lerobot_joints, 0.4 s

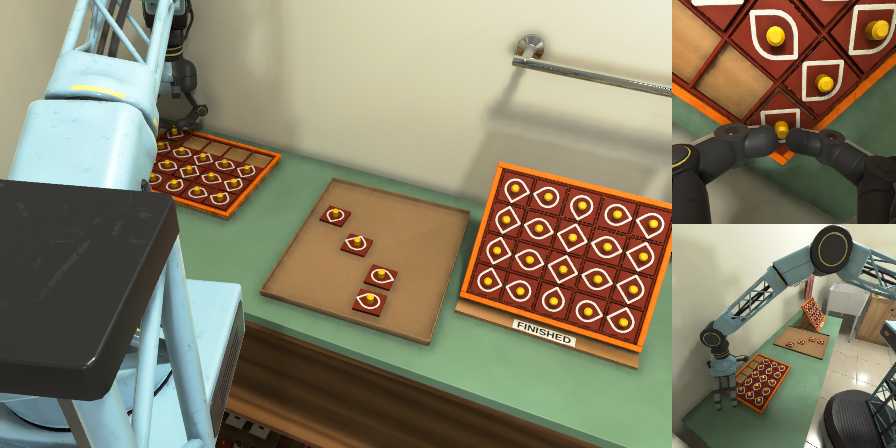R joints -5 66 15 65 -11 52 -94, 885 204 33, -3 7 -100, -38 92 8, 5, tips 0 -17 158, 30 111 167, 0 12 160, -30 111 168. Torso joints 539. Camera -282 -245 772, 76 4 -64, 9 -100 4
{"j1.pos": -4.9, "j2.pos": 65.9, "j3.pos": 14.6, "j4.pos": 64.6, "j5.pos": -11.4, "j6.pos": 51.6, "j7.pos": -93.9, "grip.pos": 4, "thumb_x.pos": 0.0, "thumb_y.pos": -17.2, "thumb_z.pos": 158.2, "index_x.pos": 30.3, "index_y.pos": 111.1, "index_z.pos": 167.3, "middle_x.pos": 0.0, "middle_y.pos": 11.6, "middle_z.pos": 160.5, "ring_x.pos": -30.3, "ring_y.pos": 110.6, "ring_z.pos": 167.7, "t1.pos": 538.8}

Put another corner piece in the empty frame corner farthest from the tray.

{"j1.pos": -4.9, "j2.pos": 66.4, "j3.pos": 14.6, "j4.pos": 64.5, "j5.pos": -11.5, "j6.pos": 51.2, "j7.pos": -93.9, "grip.pos": 3, "thumb_x.pos": 0.0, "thumb_y.pos": -17.5, "thumb_z.pos": 158.5, "index_x.pos": 30.3, "index_y.pos": 111.6, "index_z.pos": 166.9, "middle_x.pos": 0.0, "middle_y.pos": 11.8, "middle_z.pos": 160.3, "ring_x.pos": -30.3, "ring_y.pos": 111.3, "ring_z.pos": 167.2, "t1.pos": 538.8}
